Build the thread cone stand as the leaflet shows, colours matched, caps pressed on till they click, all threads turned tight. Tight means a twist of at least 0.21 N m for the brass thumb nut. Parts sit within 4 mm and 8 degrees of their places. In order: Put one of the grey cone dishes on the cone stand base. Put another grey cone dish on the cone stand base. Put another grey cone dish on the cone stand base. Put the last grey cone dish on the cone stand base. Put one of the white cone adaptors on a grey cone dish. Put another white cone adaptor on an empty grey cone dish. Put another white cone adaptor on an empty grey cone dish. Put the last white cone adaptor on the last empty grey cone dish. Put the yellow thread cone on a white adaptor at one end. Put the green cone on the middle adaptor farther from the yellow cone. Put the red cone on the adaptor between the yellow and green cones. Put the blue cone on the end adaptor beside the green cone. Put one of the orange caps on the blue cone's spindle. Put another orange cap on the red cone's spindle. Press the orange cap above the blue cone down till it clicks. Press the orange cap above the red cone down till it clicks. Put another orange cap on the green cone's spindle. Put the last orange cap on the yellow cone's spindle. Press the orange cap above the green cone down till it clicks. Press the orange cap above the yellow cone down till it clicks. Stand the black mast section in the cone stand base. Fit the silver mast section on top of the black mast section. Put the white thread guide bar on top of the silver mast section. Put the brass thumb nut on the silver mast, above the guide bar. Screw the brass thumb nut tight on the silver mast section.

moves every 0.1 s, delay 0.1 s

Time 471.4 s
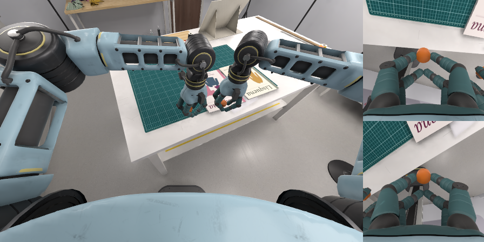C558 R546596329500600500600500491022t519481631i519520631m481507627r481493627e608541285 L512596322499600499587501549022t518519631i519480631m481493627r481507627e438533303 E500557

B514449510
B514447511
B514445512
B515444512
B516441512
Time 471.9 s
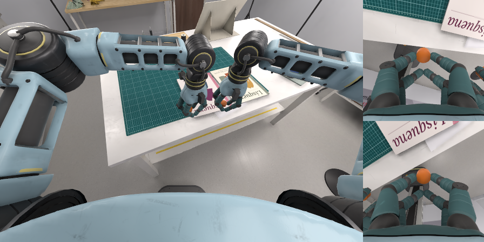C558 R546596329500600500600500491022t519481631i519520631m481507627r481493627e608541285 L512596322499600499587501549022t518519631i519480631m481493627r481507627e438533303 E500557

B517439512
B517438513
B517437513
B517436513
B518434514
